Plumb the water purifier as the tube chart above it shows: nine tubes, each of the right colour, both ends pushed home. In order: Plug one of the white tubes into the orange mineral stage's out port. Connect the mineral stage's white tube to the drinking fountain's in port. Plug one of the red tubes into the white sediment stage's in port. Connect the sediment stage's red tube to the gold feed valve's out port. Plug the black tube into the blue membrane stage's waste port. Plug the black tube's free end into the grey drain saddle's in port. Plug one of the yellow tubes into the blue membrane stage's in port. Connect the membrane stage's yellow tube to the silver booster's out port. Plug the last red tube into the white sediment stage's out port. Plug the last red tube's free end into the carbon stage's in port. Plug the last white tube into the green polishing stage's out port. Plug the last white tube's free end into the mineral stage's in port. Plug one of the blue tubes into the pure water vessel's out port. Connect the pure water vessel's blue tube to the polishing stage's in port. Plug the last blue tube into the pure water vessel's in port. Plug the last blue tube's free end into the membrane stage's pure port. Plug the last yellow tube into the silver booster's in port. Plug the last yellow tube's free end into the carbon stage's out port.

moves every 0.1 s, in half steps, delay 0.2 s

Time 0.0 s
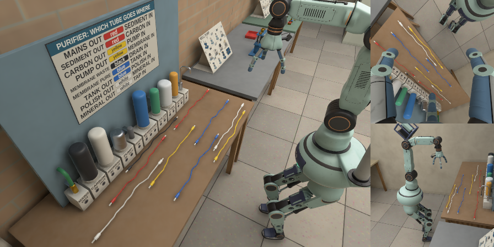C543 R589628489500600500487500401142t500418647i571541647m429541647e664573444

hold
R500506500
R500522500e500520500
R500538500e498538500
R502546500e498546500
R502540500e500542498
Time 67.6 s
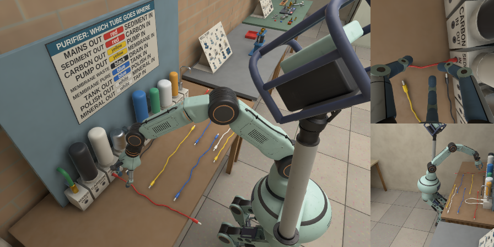C543 R430718401473596492452493587047t500448647i518511647m482511647e526624403

R488520503521450479500
R490528501517458483500
R494542502511474489500
R496552502506488494500
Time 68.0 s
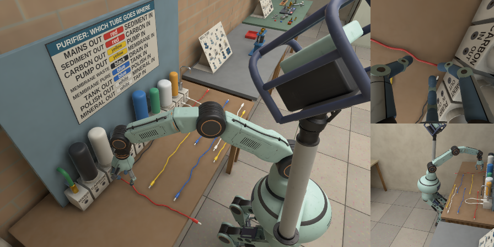C543 R428722402490600501419492558047t500448647i518511647m482511647e517638399

R498546500
R500532500
R502516500
R500504500
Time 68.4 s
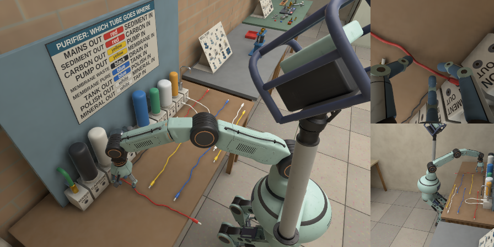C543 R427732402494600504414493550047t500448647i518511647m482511647e514645399

hold
hold
Ri492495500m508495500
hold
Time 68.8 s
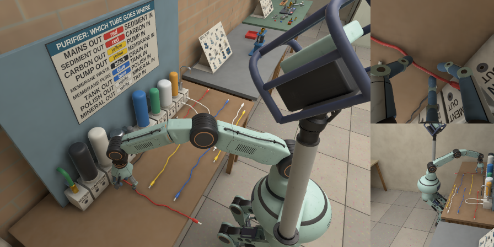C543 R427733402494600504414493551047t500448647i518511647m482511647e514645399

Ri491495499m509494499
Ri492495498m508495498
hold
Ri497498499
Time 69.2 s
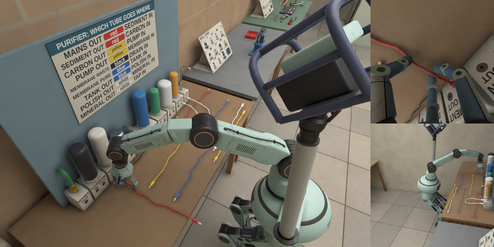C543 R427733402494600504414493551034t500448647i510506647m490506647e514645399

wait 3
R506494492498502498500
R515486483496506496500
R528474470494510492500
R541464456493514490500
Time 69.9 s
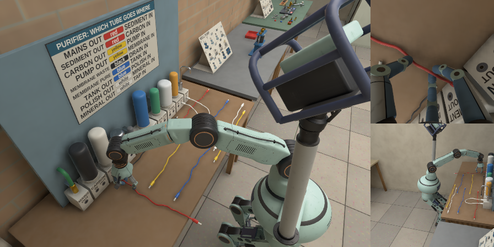C543 R427733402495600503414494551031t500448646i508504646m492505647e514645399

R549462449491514487500
R559466443491512485500
R570476438491508487500
R584484429491504487500
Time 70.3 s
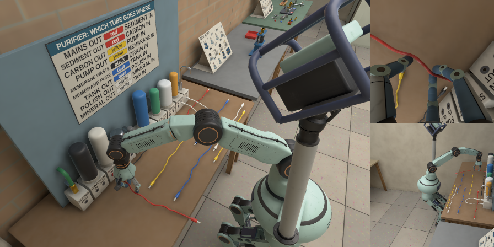C543 R437725392503600498420504560031t500448646i508507647m492505647e519634396

R592488427491502487500
R594490427493500488500
R592492429493500490500
R590494427491500489500
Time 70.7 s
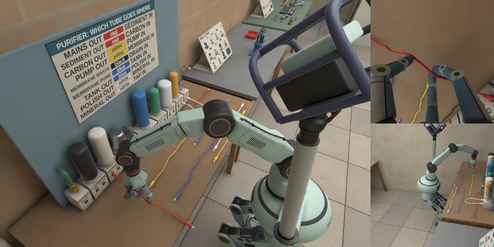C543 R453722378510599492422513562029t500448646i507505646m494504646e525624393

R584502433487500483500
R575510440481500477500
R567516446478500471500
R563520449474500464500
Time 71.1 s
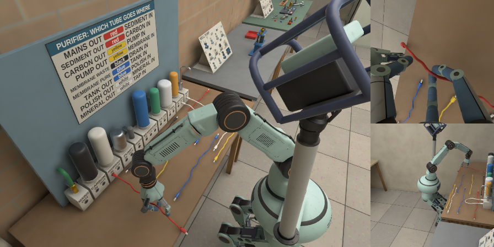C543 R474722361520597484424526560030t500448646i507505646m493504646e533614389

R550520461468500458500
R536518472465500452500
R525516479461500448500
R519516483459500450500
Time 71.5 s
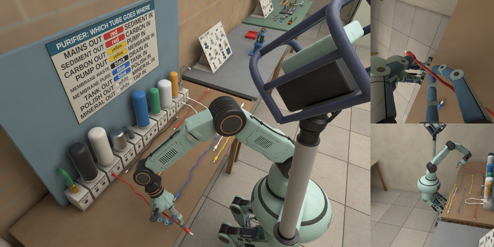C543 R488725351545582465436557552029t500448646i507504646m493503646e526624389

R515514489464500460500
R510510495474500472500
R504504498487502487500
hold
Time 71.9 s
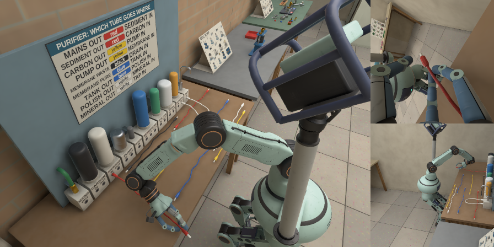C543 R492727347568552447460586532029t500448646i507504646m493503646e516640391

hold
hold
hold
hold
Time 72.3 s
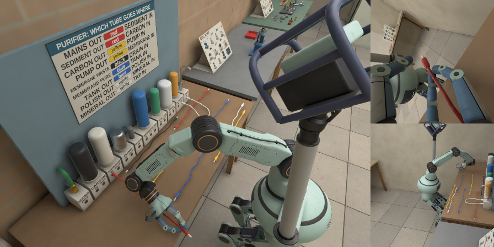C543 R493727347569547445463588529029t500448646i507504646m494503646e516641391

Rt500513500i497499498m503499498
Rt500517502
Rt500512504
Rt500512503
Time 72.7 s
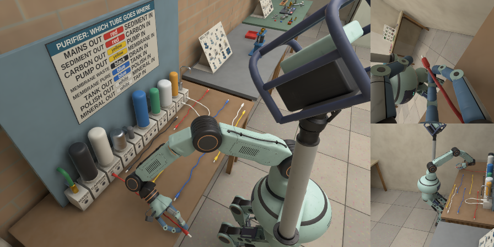C543 R493727347569547445463588529024t500455647i507503645m494503645e516641391

Rt500516501
Rt500519498
Rt500520496
Rt500520494
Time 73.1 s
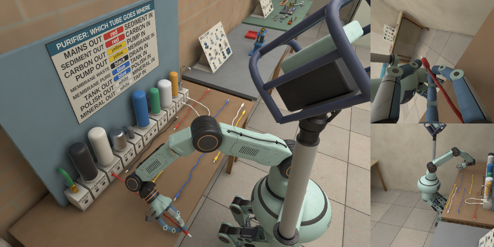C543 R493727347569547445463588529013t500470650i507503645m494503645e516641391

Rt500520493
Rt500520492
Rt500522490
Rt500524487
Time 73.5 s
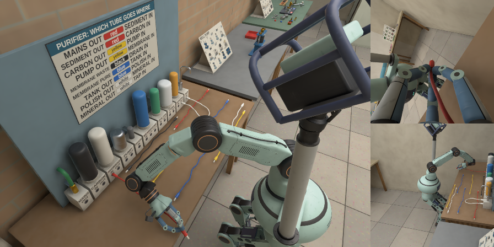C543 R493727347569547445463588529002t500488648i506505645m495505645e516641391

Rt500524485
Rt500512492i496488498
R496496498504506502500t500506495i496482496
R488488497510514507500t500505495i496482496
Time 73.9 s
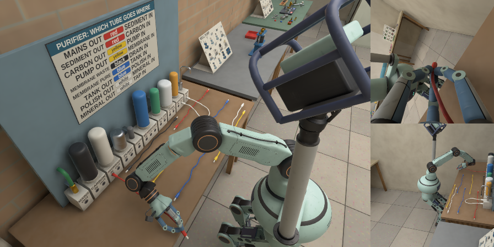C543 R493727347569547445463588529002t500493648i506509645m494508645e516641391

R478476495519530513500t500512491i495481494
R466466492527544518500t500519487i496490496
R459456490529554520500t500527482i497496497
R455454487529560520500t500523487i498499498
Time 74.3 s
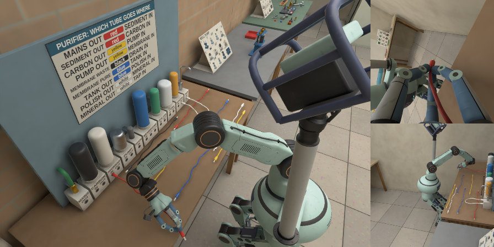C543 R490725346560555441463584540002t500486648i506503646m494503645e519635392

R453452487529566520500t500525486i497497498
R453452487525570519500t500524486i495492497
R453456487517570517500t500524485i493488495
R451460487513572517500t500525484i494484496
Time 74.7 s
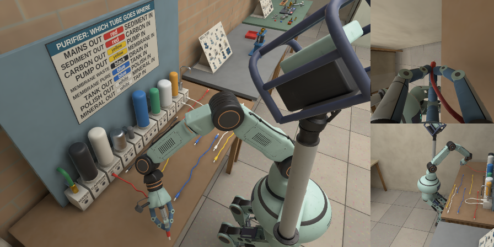C543 R479716343523575437478567571002t500490647i506507645m495506645e532615394

R446470491509570515500t500525483i496482496
R442476495505570516500
R440482499503566518500t500522485i494481494
R438486499501560520500t500518488i493481493
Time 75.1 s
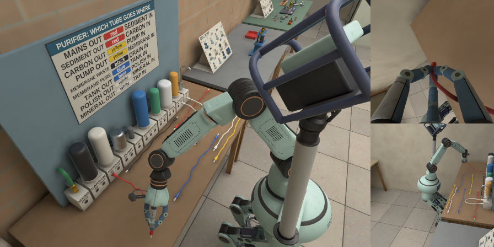C543 R467708341482581445512558581002t500491647i507507646m494506646e545604393

R434488496501554524500t500517489i492480491
R434492498503550526500t500518488i491480490
R434492500502550528500t500518489i490480489
R434492500500550528500t500517490i490480488
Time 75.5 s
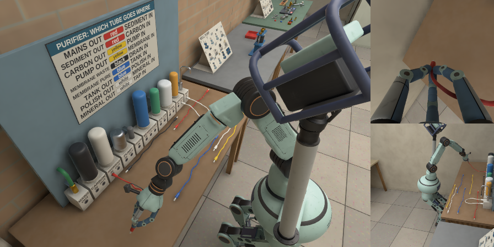C543 R450704341445575464540562568002t500489647i507505646m494504645e548602388

R440502505496550528500t500519489
R445512513493552526500
R449522523489556525500t500521488
R454532531484560527500t500514493
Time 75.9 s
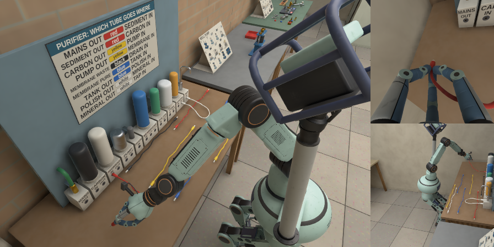C543 R436703344422561488549572550002t500489647i507505646m494504645e542607381

R456538534482562531500t500511495
R456542536480562537500
R454544537482558541500t500509496i490482489
R454546535484552543500t500507497i494492495
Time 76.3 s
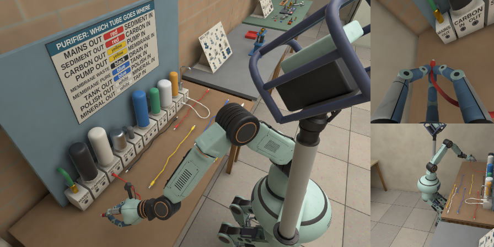C543 R426709352412544519547586517002t500489648i507505646m494504645e531621371

R454550533486540537500i496495497
R452554531490528530500i496496498
R454554527495516518500i496497498
R459552524498506508500t500508497
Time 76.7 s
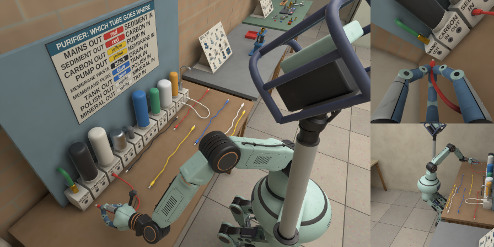C543 R416717361414523546523597493002t500489648i507505646m494504645e520642364

R469540518t500507497
R479526511
R490514505t500506497
hold
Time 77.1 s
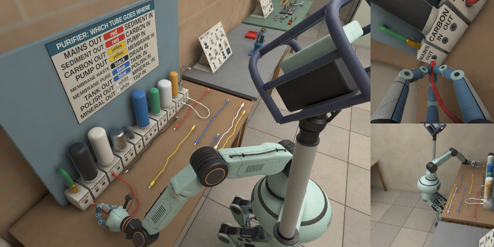C543 R409726365415519550516598490002t500490648i507506647m494505645e516652364

hold
hold
hold
R494504502504500504500
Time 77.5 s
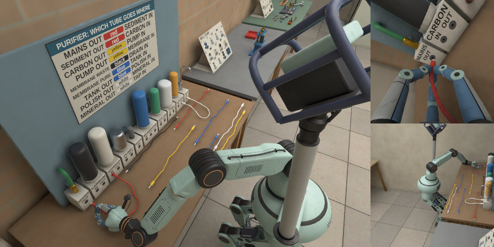C543 R408727366415519549517598490002t500490648i507506647m494505645e516654364

R490508505505500510500
R486510505507500512500
R488508505507500512500
R494504504
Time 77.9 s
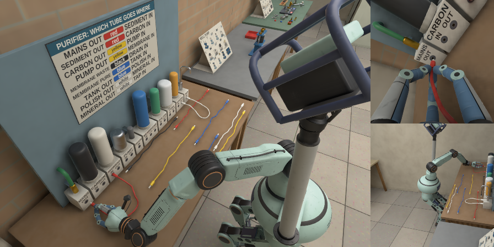C543 R406728366415515550513599492002t500490648i507506647m494505645e515657364

hold
hold
hold
hold
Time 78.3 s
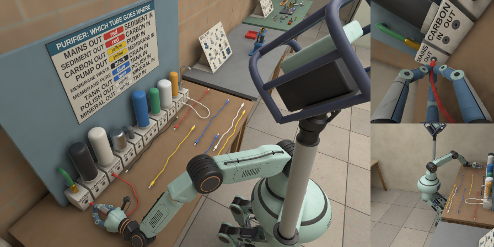C543 R405729367414509550508600495002t500490648i507506647m494505645e514662364

R494502502
R490502503
R488504503
R488502503
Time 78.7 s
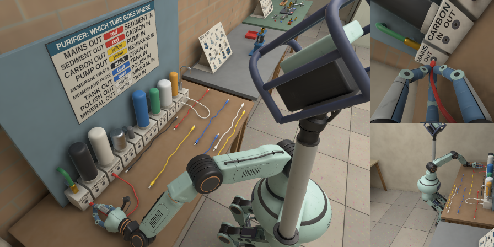C543 R404729367414509550508600495002t500490648i507506647m494505645e514663364

R492506508498500498500
R491508510496500496500
R487506509498500496500t500508496
R483504511t500513493
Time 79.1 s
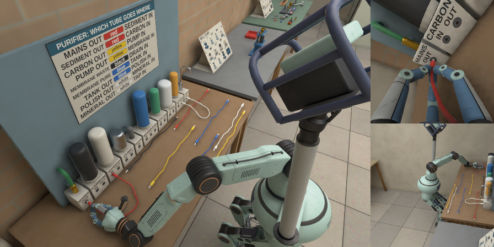C543 R402730368414510550508600495002t500490648i507506647m494505645e513664365

R479502515500500498500t500517489i494493495
R477502515t500521486i491489493
R479500517t500524484i488485491m502496499
R477500517t500525483i491483492m504492498
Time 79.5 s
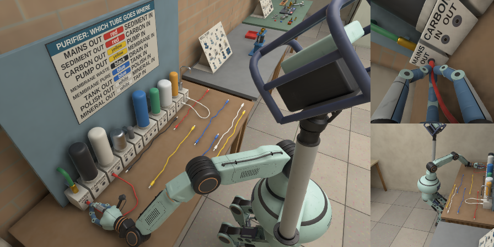C543 R400731370414512550510599494002t500491647i507507646m494506645e513666366

R477502517i492481492m506488497
R483502511i493481493m505486497
R487502509
R496500506
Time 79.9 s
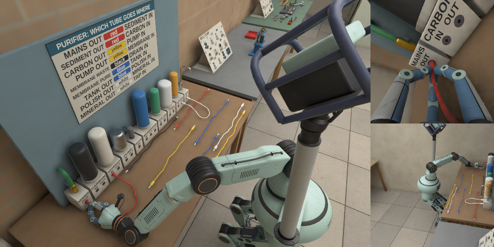C543 R398731371414512550511599494002t500492646i507508645m495506645e512667366

R504500502t500506498i494494498m501496499
R508500498t500509496i490491495m502494497
R506500498t500513494i488490494m502495497
Rt500517491i493494496m502497498
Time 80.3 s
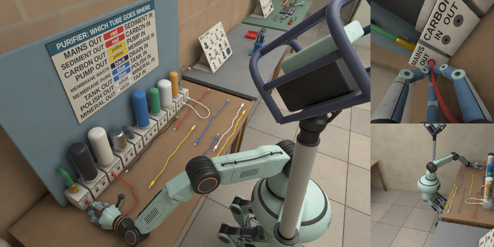C543 R399731370414512550511599494001t500491646i508506646m495504646e513666366

Rt500519489i495496497
Rt500521487m502499499
Rt500507493i509503500m491505501
R502500500t500492497i509502499
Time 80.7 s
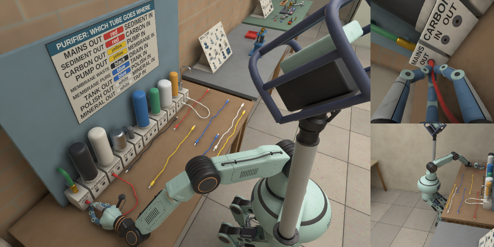C543 R399731370414512550511599494001t500493647i508507647m494504645e513666366

Rt500492497i511502500m490505501
Rt500485502i512505501m493503501
Rt500490503i512507501
Rt500494503i513507501m498501500
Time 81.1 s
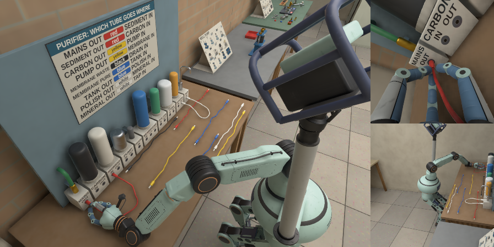C543 R400731370414512550511599494015t500488643i516510646m486508646e513666366

Ri513508501
Ri513508500
Ri513508499
Ri510506499
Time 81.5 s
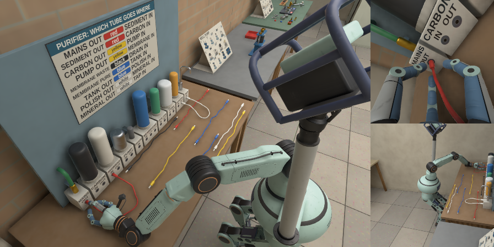C543 R400731370414512550511599494036t500479647i531518647m482510647e513666366

hold
hold
hold
R504490496
